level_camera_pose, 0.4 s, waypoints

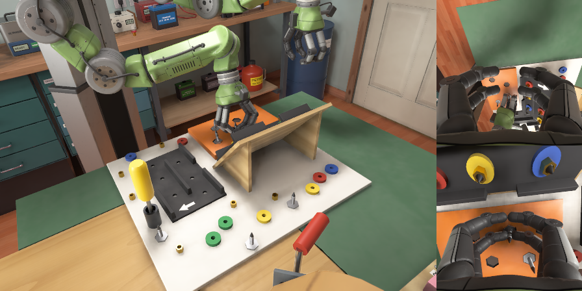R 26 487 730, 14 95 -28, -90 0 -44, 0, tips 18 -10 130, 18 6 130, -18 11 131, -18 -10 130. L 218 325 835, 1 100 0, 38 0 -92, 30, tips 18 23 131, 18 -23 131, -18 -23 131, -18 23 131. Base. Camera 529, -4 59 81, 100 7 0
R506622433514595472410500456000t500500500i500500500m500500500r500500500 L555581459501600500538500408030t500500500i500500500m500500500r500500500 B500500500

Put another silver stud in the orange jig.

R507621432514595472410500456029t500488501i500516500m500510500r500489500
